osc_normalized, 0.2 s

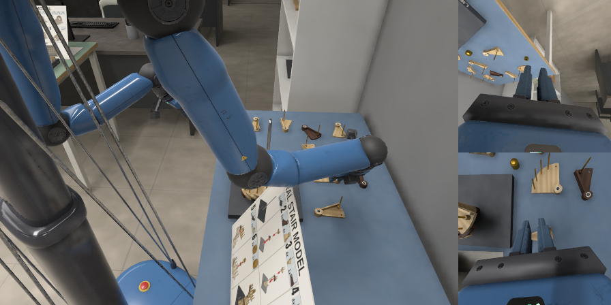R 524 -396 870, 36 35 -86, 69 -73 -1, 16. L 463 148 934, 52 -10 -85, 18 98 0, 16. Base. Camera -225 -547 1544, 62 46 -64, 59 -81 -2

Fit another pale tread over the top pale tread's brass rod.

[0.055, -0.135, -0.179, 0.002, -0.002, -0.023, 0.66, 0.000, 0.000, 0.000, 0.000, 0.000, 0.000, 0.66, 0.000, 0.000, 0.000]
